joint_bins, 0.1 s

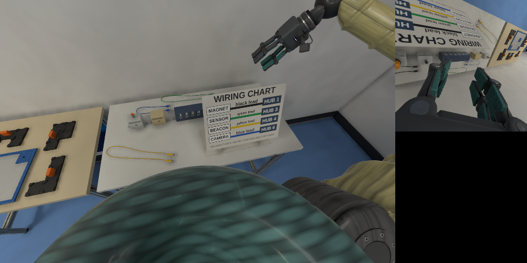R joints 125 86 71 116 -58 -75 41, 597 -398 468, 19 55 -81, 11 81 58, 50. Torso joints 822. Base. Head -14 57. Camera 118 -18 797, 53 -13 -84, -24 -97 0

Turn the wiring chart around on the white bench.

127 122 127 125 128 120 108 114 128 128 128 128 128 128
